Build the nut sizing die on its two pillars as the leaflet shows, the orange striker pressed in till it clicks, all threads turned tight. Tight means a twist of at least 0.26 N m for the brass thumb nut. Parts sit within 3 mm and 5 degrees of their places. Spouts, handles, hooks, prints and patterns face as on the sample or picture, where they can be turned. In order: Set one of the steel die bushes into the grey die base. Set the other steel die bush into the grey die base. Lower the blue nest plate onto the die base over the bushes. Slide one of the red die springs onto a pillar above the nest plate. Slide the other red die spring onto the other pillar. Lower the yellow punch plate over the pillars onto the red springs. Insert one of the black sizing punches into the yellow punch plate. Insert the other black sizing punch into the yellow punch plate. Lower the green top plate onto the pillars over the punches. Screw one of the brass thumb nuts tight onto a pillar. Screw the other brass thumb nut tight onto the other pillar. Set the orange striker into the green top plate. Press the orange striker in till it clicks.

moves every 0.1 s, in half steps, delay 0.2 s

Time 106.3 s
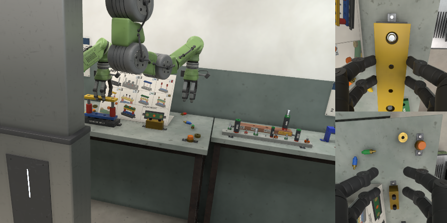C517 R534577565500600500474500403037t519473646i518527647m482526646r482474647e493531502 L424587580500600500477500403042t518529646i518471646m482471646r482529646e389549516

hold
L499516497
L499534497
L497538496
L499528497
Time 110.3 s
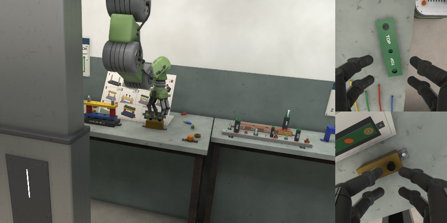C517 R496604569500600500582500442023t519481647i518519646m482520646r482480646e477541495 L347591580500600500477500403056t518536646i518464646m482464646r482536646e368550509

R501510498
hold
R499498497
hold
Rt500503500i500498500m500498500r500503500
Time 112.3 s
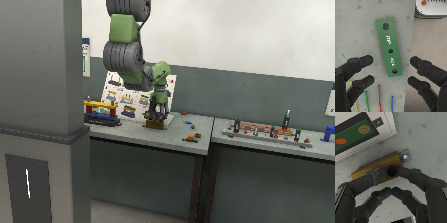C517 R496608569500600500582500442014t519487647i518517647m482507647r482494647e477543494 L347591580500600500477500403056t518536646i518464646m482464646r482536646e368550509

R489438508t500512495i500482493m500485492r500517491
R467440528500506500500
R445446548500510500500
R428446564500514500500
R420442571499516502500
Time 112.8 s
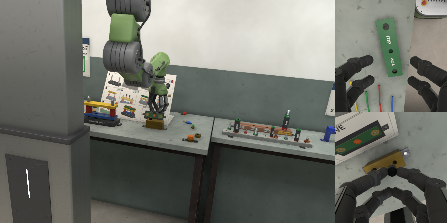C517 R494597572500600500580500441010t519489647i518515646m482506646r482496646e477539496 L347591580500600500477500403056t518536646i518464646m482464646r482536646e368550509

R415440570499516502500
R410440563502518501500
R400446547502520501500
R390452528502520501500 L500498496
R385462503502518501500
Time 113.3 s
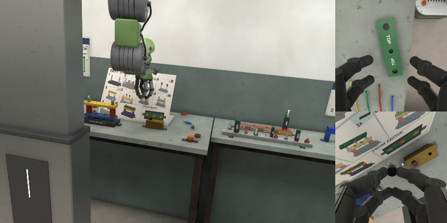C517 R473582589500600500571500430010t519489647i518515646m482506646r482496646e471530513 L347592580500600500477500403056t518536646i518464646m482464646r482536646e368550509

R382474478502518501500
R387486456499518502500
R390498442499516502500
R397510439499514502500
R408520442500510500500
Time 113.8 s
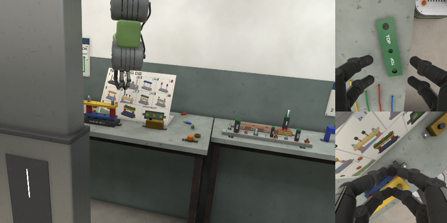C517 R443574589501600500558500419010t519489647i518515646m482506646r482496646e460527515 L347592580500600500477500403056t518536646i518464646m482464646r482536646e368550509

R434528458499506502500
R463532476
R488522489
hold
hold
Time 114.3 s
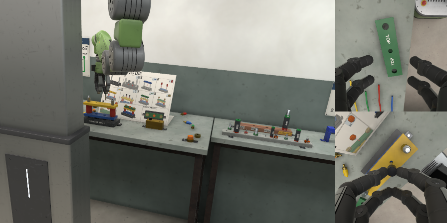C517 R422580577500600500551500414010t519489647i518515646m482506646r482496646e452533508 L347592580500600500477500403056t518536646i518464646m482464646r482536646e368550509

hold
hold
hold
hold
R504498497
hold
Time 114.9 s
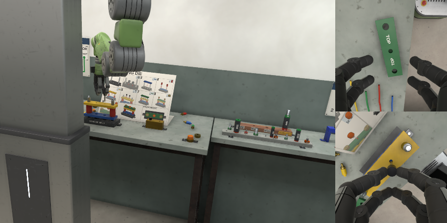C517 R422581577500600500552500414010t519489647i518515646m482506646r482496646e453534508 L347592580500600500477500403056t518536646i518464646m482464646r482536646e368550509

R502498496
hold
hold
R501510498
R500520500
R502522501
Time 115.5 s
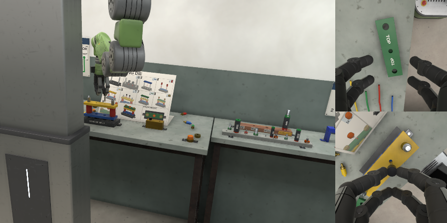C517 R422581577500600500552500414010t519489647i518515646m482506646r482496646e453534508 L347592580500600500477500403056t518536646i518464646m482464646r482536646e368550509

R503516499
R502508496
R502502496
hold
hold
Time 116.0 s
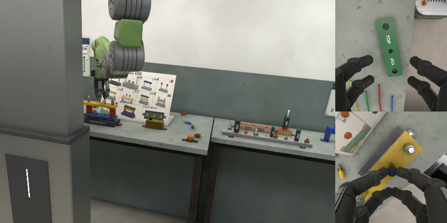C517 R422585577500600500552500414010t519489647i518515646m482506646r482496646e453536508 L347592580500600500477500403056t518536646i518464646m482464646r482536646e368550509

R502516496
R501532498
R501536498
R501526498503500499500
R502512496
hold
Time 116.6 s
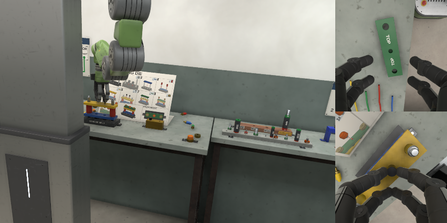C517 R422590577500600499552500414010t519489647i518515647m482506646r482496646e453538507 L347592580500600500477500403056t518536646i518464646m482464646r482536646e368550509

hold
Rt500495499i500504500
R501500498t500496499i500503500
Rt500496499
Rt500495500i500503500
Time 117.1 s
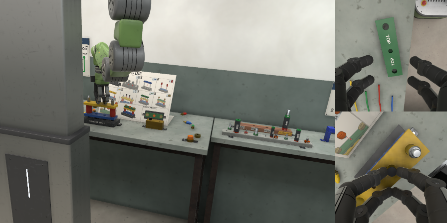C517 R422592577500600501552500414011t519488647i518515647m482506646r482496646e453539507 L347592580500600500477500403056t518536646i518464646m482464646r482536646e368550509

Rt500495501r500516492
hold
Rt500499501
hold
hold
R504478497m500514501r500485500
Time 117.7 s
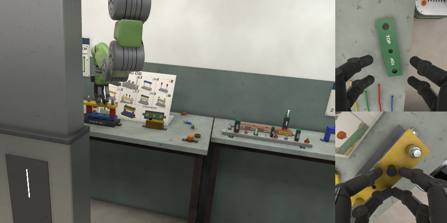C517 R422592577500600501552500414023t519480647i518520646m482506646r482496646e453539507 L347592580500600500477500403056t518536646i518464646m482464646r482536646e368550509

R505454498r500484500
R518430496500498500500m500514501
R536420492498494499500r500491501
R568430491500484500500m500503500
R597454488500474500500
